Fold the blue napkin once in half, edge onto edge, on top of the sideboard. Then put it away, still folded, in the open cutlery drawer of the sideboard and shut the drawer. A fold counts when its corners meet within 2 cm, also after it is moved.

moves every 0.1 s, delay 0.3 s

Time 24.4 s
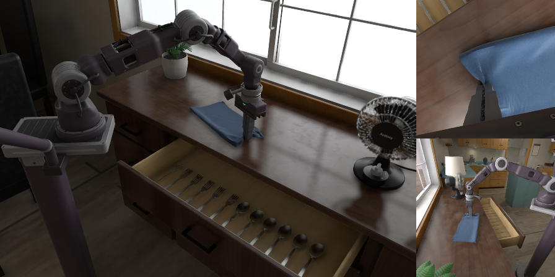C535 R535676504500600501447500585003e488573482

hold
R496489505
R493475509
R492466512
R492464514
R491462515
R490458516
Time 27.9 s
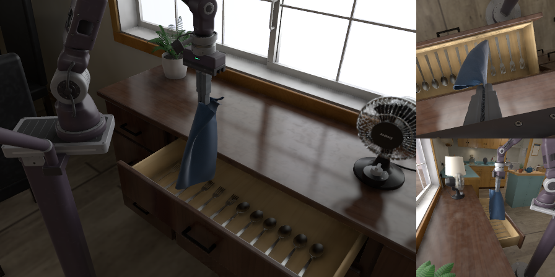C535 R497627468500600500424500565003e452521456

hold
hold
hold
hold
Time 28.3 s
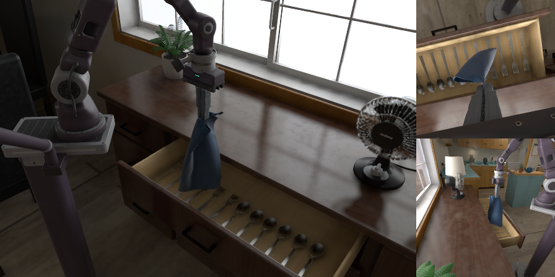C535 R497634468500600500424500565003e455522457

hold
hold
hold
R504514497
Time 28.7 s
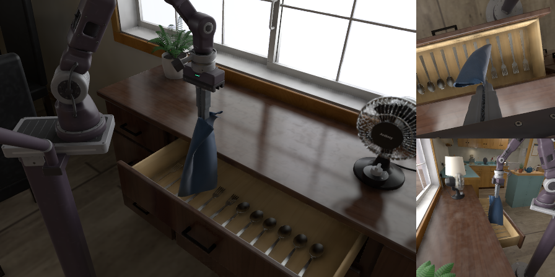C535 R497634468500600500424500565003e454522457

R509529492
R514538486
R519539482
R522538480
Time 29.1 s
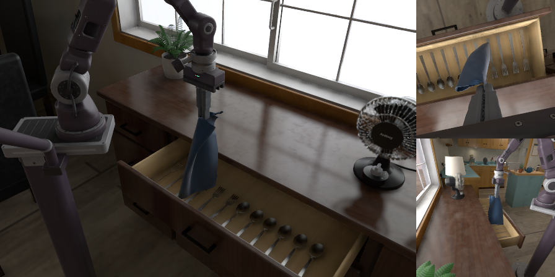C535 R497636468500600500424500565003e456523457

R525537478
R525536477
R525537476
R526537476
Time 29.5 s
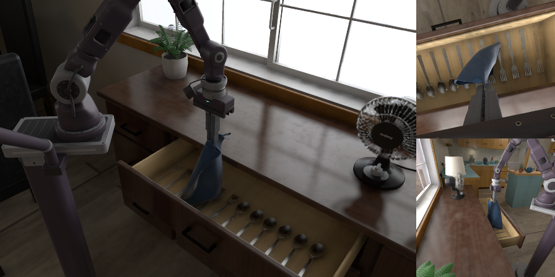C535 R504652461499600501424499565003e471533456

R526535476
R527535475
R527535476
R527535476
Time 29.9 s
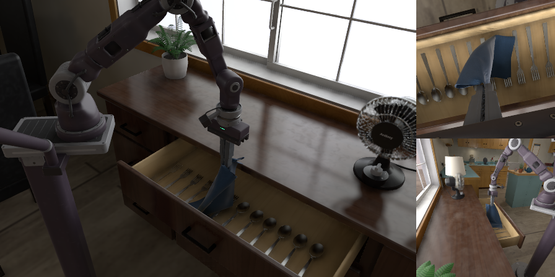C535 R516670450499600501424499565003e486551449

R527534476
R526532476
R525530477
R524528479
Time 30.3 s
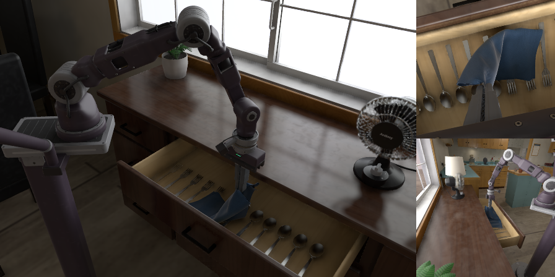C535 R527685440499600501424499565003e494567441

R524527480
R524525481
R523522482
R521519483499500498500
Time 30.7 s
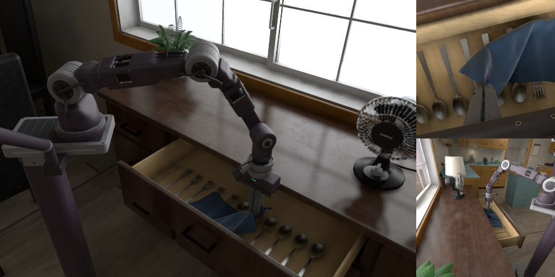C535 R536696432499600501424499565003e497580435

R520518484499500497500
R517515485499500494500
R514512488499500493500
R509506493
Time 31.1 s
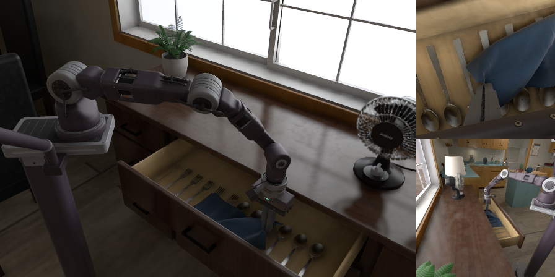C535 R545705424500600500424500565003e498597430

R504502497499500498500
hold
hold
hold
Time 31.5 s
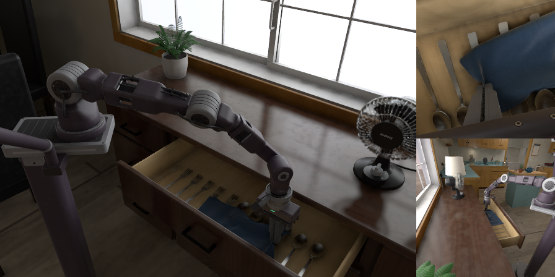C535 R550711420507600499424505565003e497605429

R500500501500499500534
hold
R500500500500500500500
hold
hold
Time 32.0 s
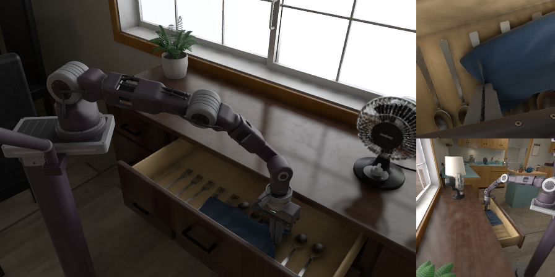C535 R551711420507600499424506565003e497605429

hold
R500496500
R501485499500500501500
R501474498500500503500
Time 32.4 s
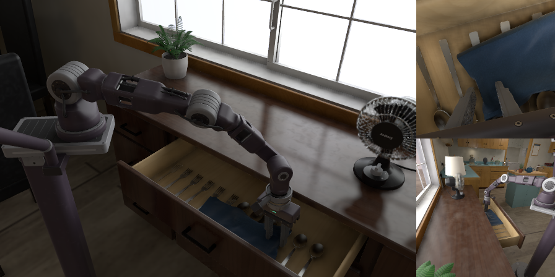C535 R551711419507600499424506565037e497605429

R498466498501500503500
R492462498501500503500
R484459497
R478455496500500502500
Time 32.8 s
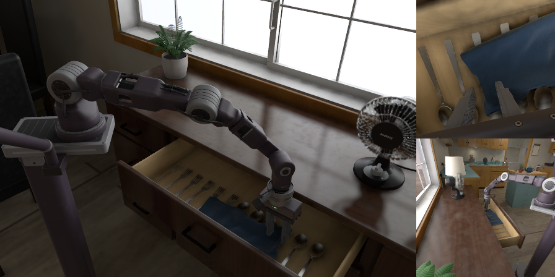C535 R551703419505600499424505565037e498597428

R475454496501500503500
R476457496
R481464497501500503500
R486474498
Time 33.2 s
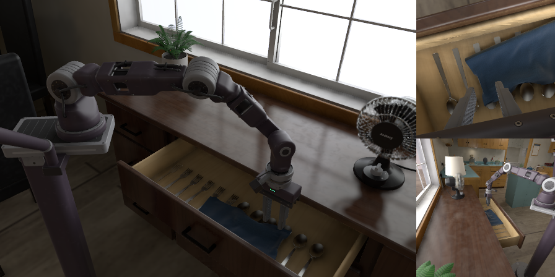C535 R544685418503600499424503565037e494575425

R492487500
hold
hold
hold
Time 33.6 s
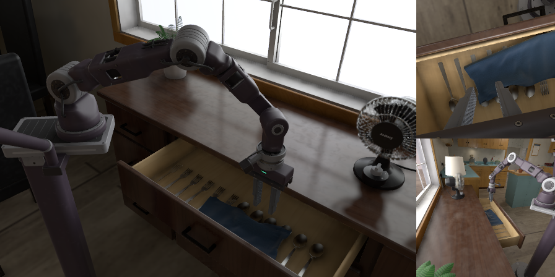C535 R537672417501600500424500565037e490564424

R487501498503500498464
R474502496506500495500
R462503495508500492500
R457503495510500492500
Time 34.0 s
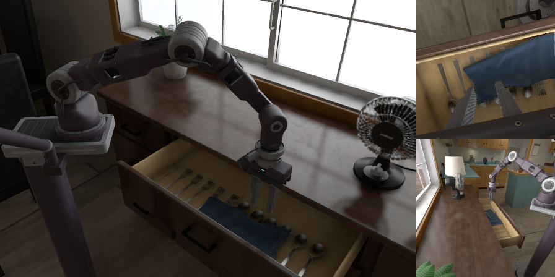C535 R537672417500600500424500565037e490564424

R453503494511500492500
R453503494511500492500
R453503495511500492500
R455503495510500492500
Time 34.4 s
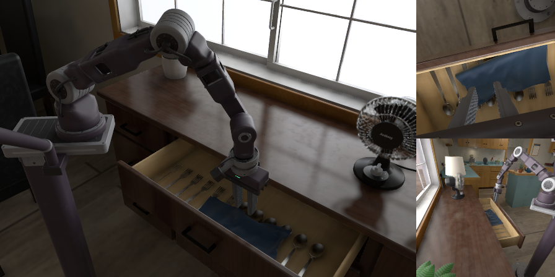C535 R523673415510599511424501565020e481555415

R462502495509500493500
R472502497507500495500
R485501499
hold
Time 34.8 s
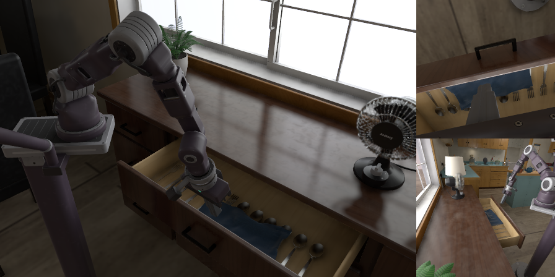C535 R501674412524593527424501565000e462553391

R499500500
hold
R500501500
R499504499501500499500
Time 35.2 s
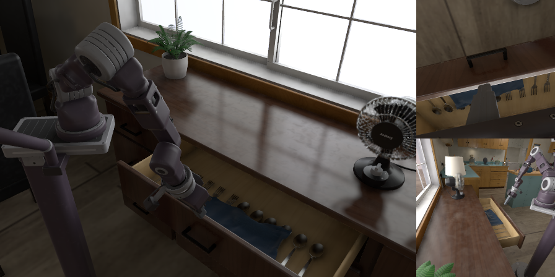C535 R496674411527591531424500565000e458554387

R497508496
R495511494502500499500e497513490
R496510496502500498500e501514492
R499508501503499497500e503513494
R498514499504499497500e505517493
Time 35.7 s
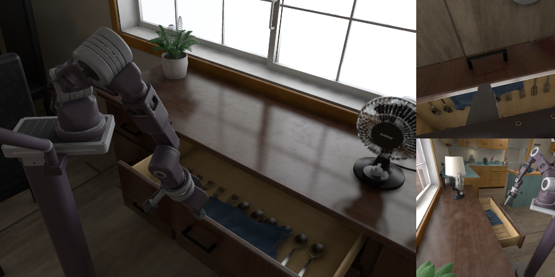C535 R495677410527591532424500565000e457557384

R496523496506500496500e505529489
R498528495506500495500e504535487
R502528499505500495500e503534489
R505524505503500497500e505529493
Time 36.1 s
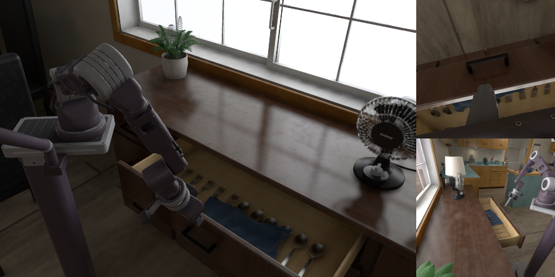C535 R493682409531588536424500565000e458566381

R507520509e508522499
R508514510
R505507506
hold
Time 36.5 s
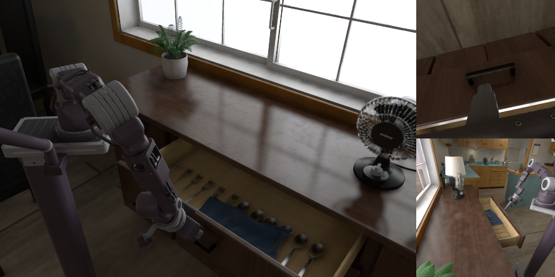C535 R494693410536584542424500565000e460578378

hold
R505500506
R510500513
R513500516
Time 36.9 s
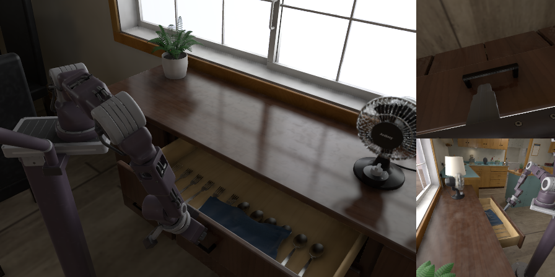C535 R496696412536584542424500565000e462580378

R516499519
R520499524
R525499530
R528499534
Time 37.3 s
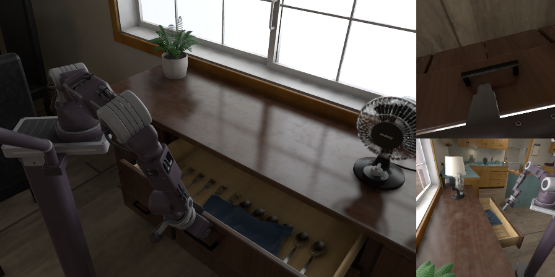C535 R501696417535584541424500565000e465581380

R529499535
R530499536
R531499537
R530499536
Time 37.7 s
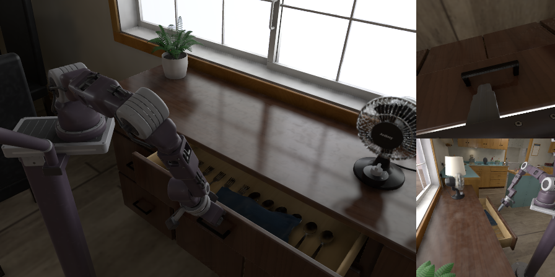C535 R511696429535584541424500565000e473582387

R529498536
R530498536
R530498536
R525498530
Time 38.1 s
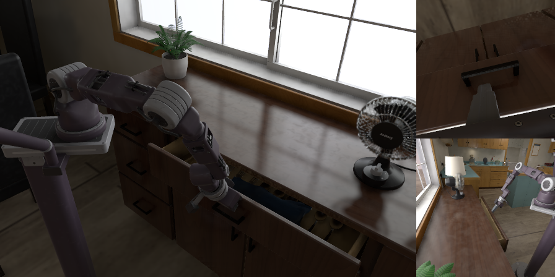C535 R522696442535584541424500565000e483583398

R520498524
R516499519
R514499517e508500520
R512499515e507500518
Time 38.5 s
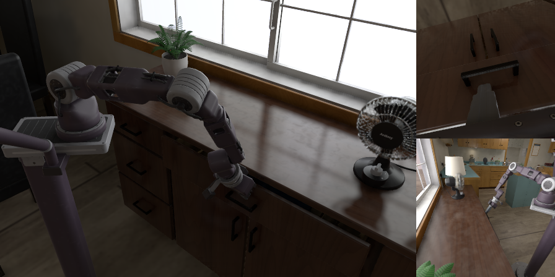C535 R532696454535584541424500565000e491583412

R511499513e506500516
R507499508e503500510
Re502501504
hold
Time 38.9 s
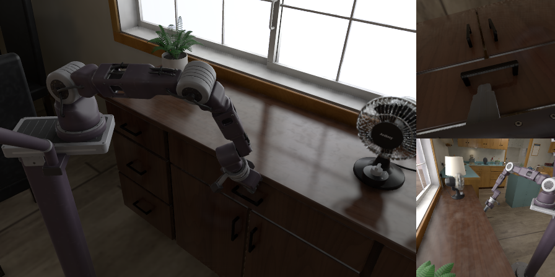C535 R536696459535584541424500565000e494583419

hold
R497494496501499498540
R489489487501499499540
R481483477499500501540
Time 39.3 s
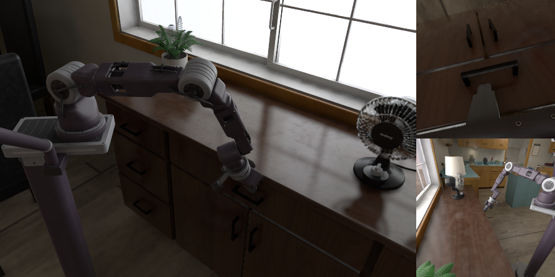C535 R536696459535585541424500565000e494582421

R479475475497500503540
R478466473494500505540
R477461474492500507540
R480464478492500507540
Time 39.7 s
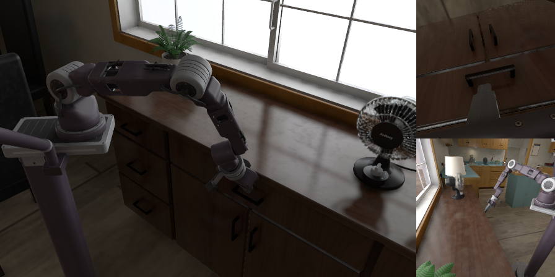C535 R530689451534585540424500565015e490574414

R485473483494500506540
R491485490497500504535
hold
hold
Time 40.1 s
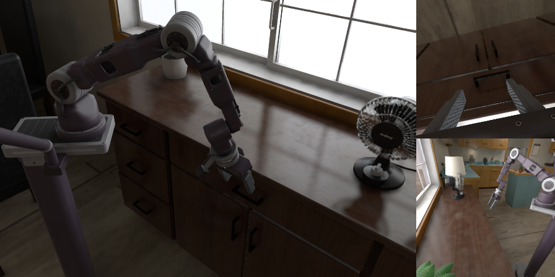C535 R522675442527591531424500565095e486555426

R500500500
hold
hold
hold
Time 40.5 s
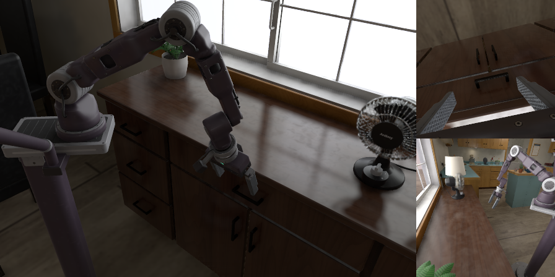C535 R521673441525592530424500565110e486554428

hold
hold
hold
hold
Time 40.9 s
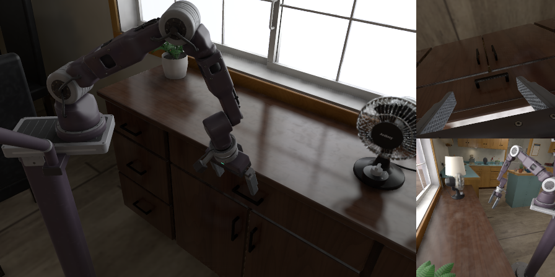C535 R521673441525592530424500565110e486554428

hold
hold
hold
hold
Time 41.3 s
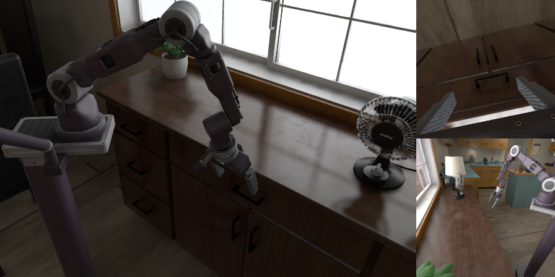C535 R521673441525592530424500565110e486554428

done
